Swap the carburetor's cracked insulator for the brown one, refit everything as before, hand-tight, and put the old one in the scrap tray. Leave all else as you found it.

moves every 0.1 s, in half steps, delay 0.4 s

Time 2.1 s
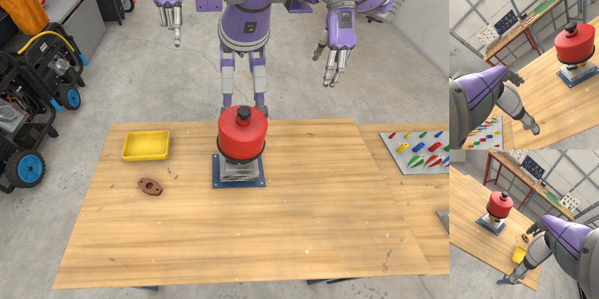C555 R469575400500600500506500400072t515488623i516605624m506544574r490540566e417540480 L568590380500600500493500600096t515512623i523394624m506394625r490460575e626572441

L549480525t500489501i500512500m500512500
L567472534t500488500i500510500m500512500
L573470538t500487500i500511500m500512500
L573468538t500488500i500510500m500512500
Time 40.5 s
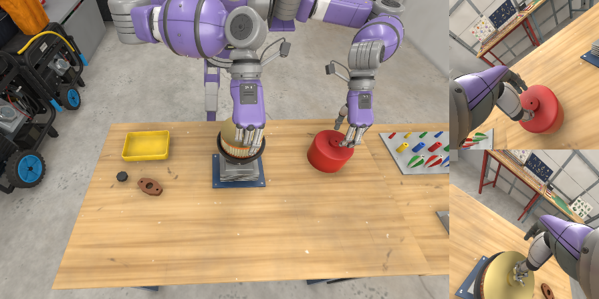C555 R516600328500600500504500400036t512513624i515584625m506543575r490540566e447561385 L590628353500600500496500600050t515486624i524421625m506421625r490460566e631583441

R464500504t498491500
R468502490t496492500
R474500480t495494500
R484500480t494497500
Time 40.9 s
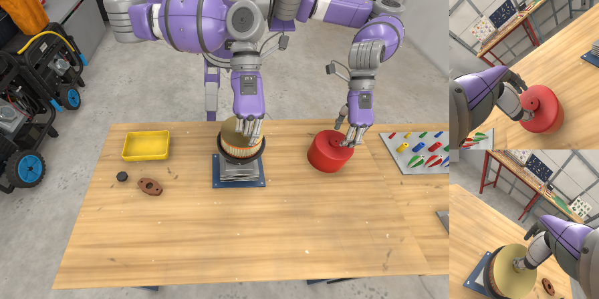C555 R516600333500600499504499400032t519517624i515584625m506543575r490540566e443561386 L590628353500600500496500600050t515486624i524421625m506421625r490460566e631583441

R494500492t494500500
R502500510t495503500e500490502
R506500522t496504500
R504500518t499504500
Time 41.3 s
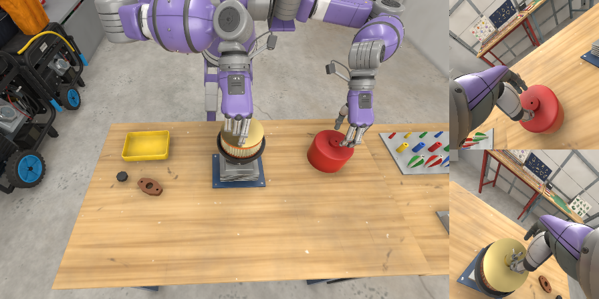C555 R510600333500600500504500400043t520506624i515584625m506543575r490540566e439562387 L590628353500600500496500600050t515486624i524421625m506421625r490460566e631583441

Rt501503500
hold
R500500500
R502500502500502500500t500502500i500497500
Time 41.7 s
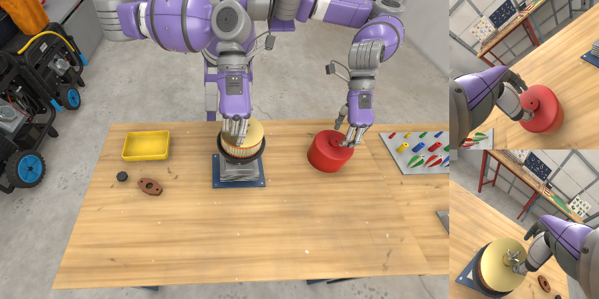C555 R509600333500600500504500400043t514506624i515584625m506543575r490540566e438561387 L590628353500600500496500600050t515486624i524421625m506421625r490460566e631583441

R500500506500508500500t500504500i500495500
R500500510500516500500t500504500i500495500
R500500512500520500500t500504500i500495500
R500500512500522502500t500504500i500495500
R498500514500524502500t500504500i500495500
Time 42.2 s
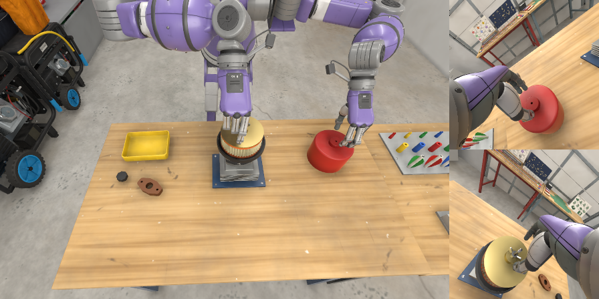C555 R509600335500600500504500400040t515509624i515584625m506543575r490540566e438561387 L590628353500600500496500600050t515486624i524421625m506421625r490460566e631583441

R500500514500524500500t500504500i500495500
R500500514500520500500t500504500i500495500
R498500510500516500500t500504500i500495500
R498500506500510500500t500504500i500495500
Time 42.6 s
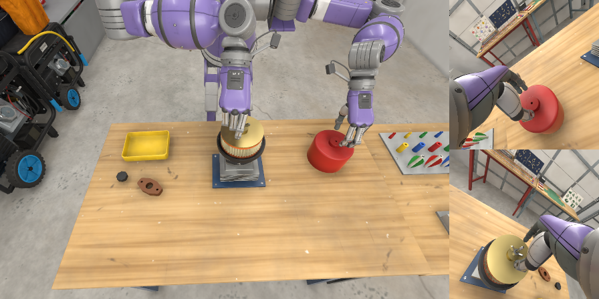C555 R509600337500600500491500400031t515514624i515577625m506543575r490540566e440560387 L590628353500600500496500600050t515486624i524421625m506421625r490460566e631583441

Rt500504500i500495500
Rt500504500i500495500
Rt500504500i500495500
Rt500504500i500495500
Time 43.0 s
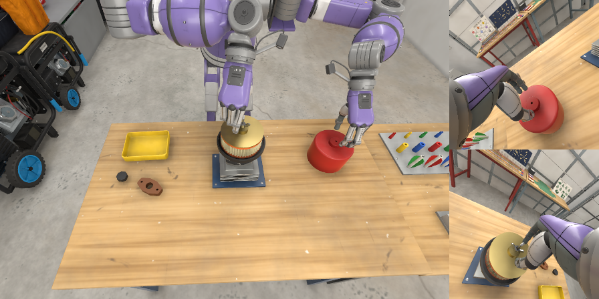C555 R509600340500600499476499403024t515519624i515571625m506543574r490540566e443559387 L590628353500600500496500600050t515486624i524421625m506421625r490460566e631583441

Rt500505500i500495500
Rt500505500i500495500
Rt500505500i501495500
Rt500505500i501495500
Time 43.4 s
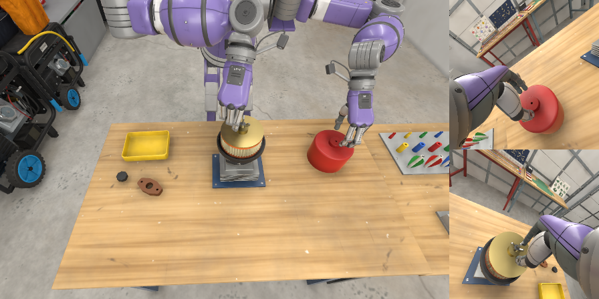C555 R509600340500600499474499403016t515523624i515565625m506543574r490540566e443559387 L590628353500600500496500600050t515486624i524421625m506421625r490460566e631583441

Rt500505500i501495500
Rt500505500i500495500
Rt500505500i500495500
Rt500505500i500495500
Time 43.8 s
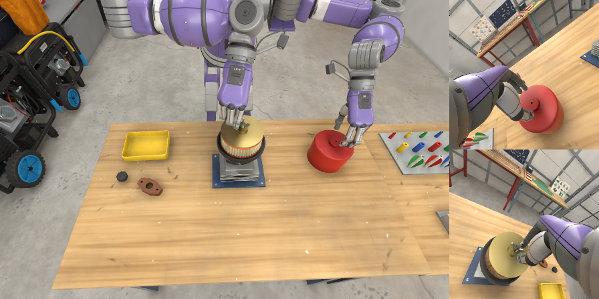C555 R509600340500600499474499403007t515529624i516559626m506543574r490540566e443559387 L590628353500600500496500600050t515486624i524421625m506421625r490460566e631583441

Rt500505500
Rt500503500i500498500
Rt500505498i501494498m500500499
Rt501509496i502489496m500500497r500500497
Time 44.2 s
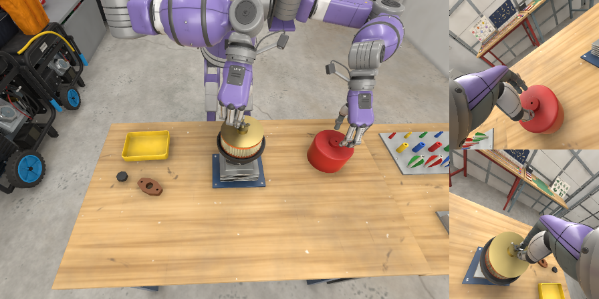C555 R509600340500600499474499403000t515535624i516554626m506543574r490540566e443559387 L590628353500600500496500600050t515486624i524421625m506421625r490460566e631583441

Rt501513495i502486494
Ri502488495m500500497r500500497
R502500502m500500497r500500497
R502500502502494500500i502489496m500500497
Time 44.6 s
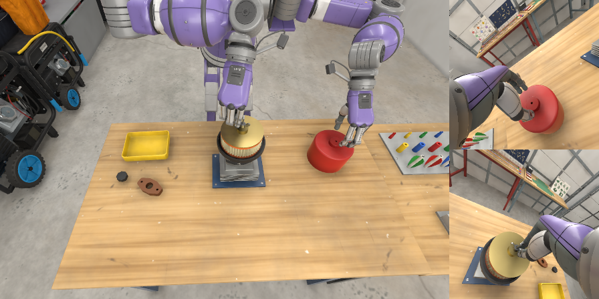C555 R509600340500600499474499403000t515537625i516552626m506543574r490540566e443559387 L590628353500600500496500600050t515486624i524421625m506421625r490460566e631583441

R502498494502460500500m500500497r500500497
R502498486502424500500e442516512
R502498484500402500500t502512496i502487495m500500497r500501497e438520514
R506498488500400498500e448528512
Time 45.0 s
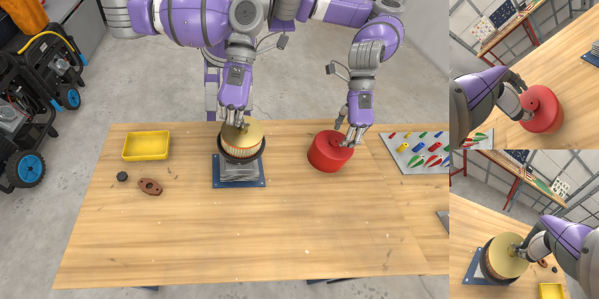C555 R509600340500600499474499403000t515537624i517551625m506544570r490540562e443559387 L590628353500600500496500600050t515486624i524421625m506421625r490460566e631583441

R508498490500400498500t502513495i502489495m500500497r500501498e462532508
R508498492500406498500
R506496494498438498500m500501498r500501498
R502494498
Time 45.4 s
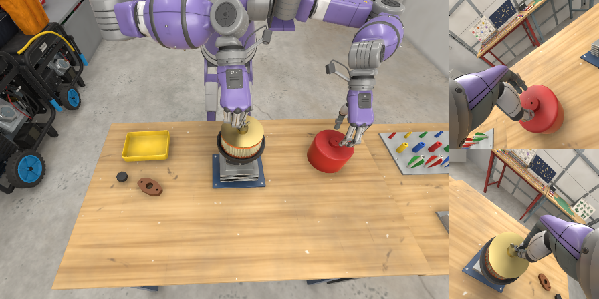C555 R509600338499600501518501402000t515537624i517550625m506544567r490541559e434562388 L590627353500600500496500600050t515486624i524421625m506421625r490460566e631582441

R498482502
R498470502
R498460500
R500456500
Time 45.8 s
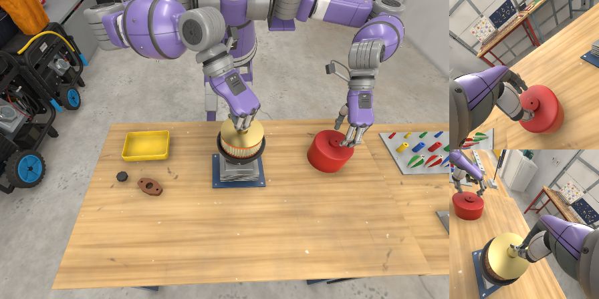C555 R511600337500600500571500430000t515538624i517551625m506544564r490542557e430567389 L590628353500600500496500600050t515486624i524421625m506421625r490460566e631582441

R500456500
R500462502
R500476502
R500492500
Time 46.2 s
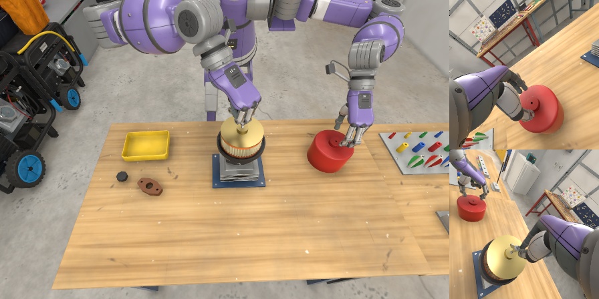C555 R511594337500600500572500431000t515538624i517551625m506545564r490542556e430565389 L590628353500600500496500600050t515486624i524421625m506421625r490460566e631582441

hold
hold
R478502488500504500500 L478486496500500502500t500497500i500503500m500503500
R456506476500510500500e476502510 L452472492t500494500
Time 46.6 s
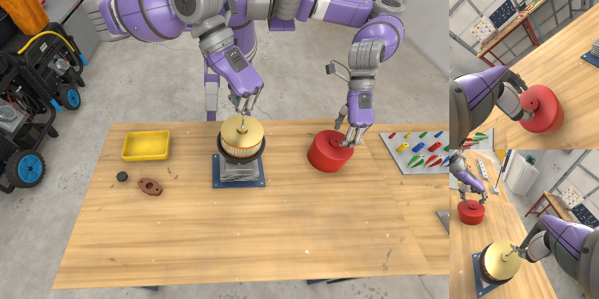C555 R511587337500600500572500431000t515538624i517551625m506545564r490542556e432562389 L590628353500600500496500600050t515486624i524421625m506421625r490460566e631582441

R432522464500518500500e464508514 L424458486500500504500t501481497i499509499m500509498r500500498
R424538460500522500500e464516512 L412450484500500504500t500495500i500503500m500503500r500500501
R422556458500524500500e460526514 L402444482500500504500t500504500i500499500m500499500r500500501
R426568460500524500500 L400444482500500504500m500496501
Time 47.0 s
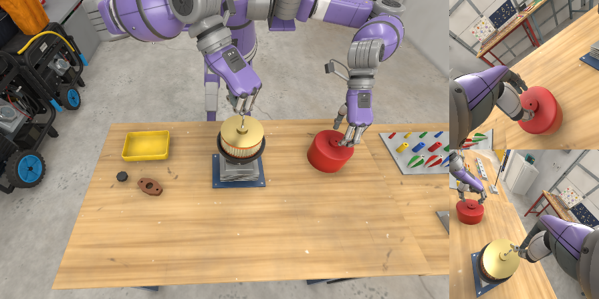C555 R508587335500600500571500429000t515538624i517551625m506545564r490542556e431562389 L587626353499600500496500600047t515484624i524422625m506422625r490460566e630582440

R428570462500524500500 L402444482500500506500e454480424
R428572462500526502500 L402442482500500506500e448474426
R428572462498524502500 L404444482500500506500e444472430
R428572460498524500500 L400444482500500506500
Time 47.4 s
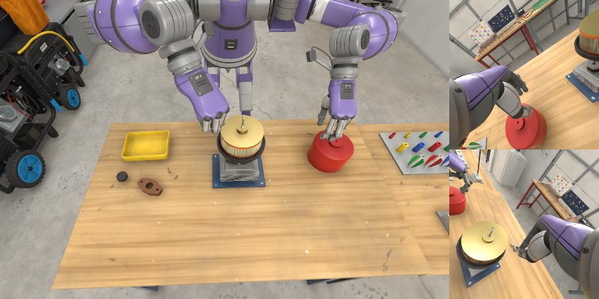C555 R493596327500600500559500419000t515538624i517551625m506545564r490542556e423565392 L569616349497600500496500600038t515479624i524425625m506425625r490460566e625582427

R430574462500524500500t503511496m500501499r500501500 L402446482500500504500
R430568462500524500500 L402442482500500504500
R428572462500524500500 L400442482500500506500
R426572462498524500500 L400446482500500506500
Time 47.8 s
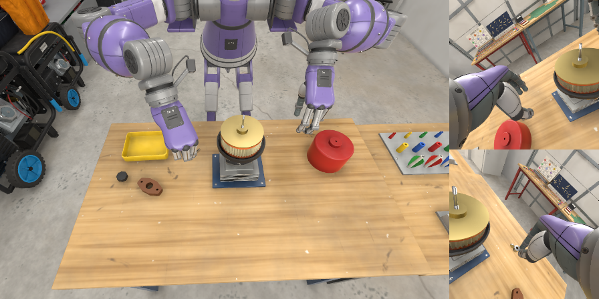C555 R480608320500600500546500411000t515538624i517551625m506545564r490542556e417572395 L551605346493600499496500600043t515482624i524424625m506424625r490460566e614577412

R428574462498526500500e498524502 L404464482498500506500e424470460
R428574462500526500500 L412492484
R430574460500524500500 L444540490498500504500
R434574464498522502500 L478578496
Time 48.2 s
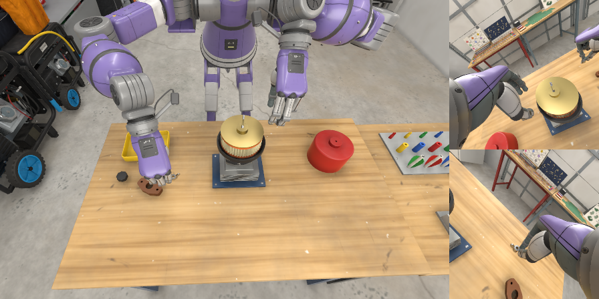C555 R463625312500600501528501404000t515538624i517551625m506546563r490543556e414579397 L528592342489599500495499600043t515482624i524424625m506424625r490460566e599571399

R452576472498516502500 L500582498
R472576484498510500500 L502558500
R486560494 L502528500
R494542498500502500500
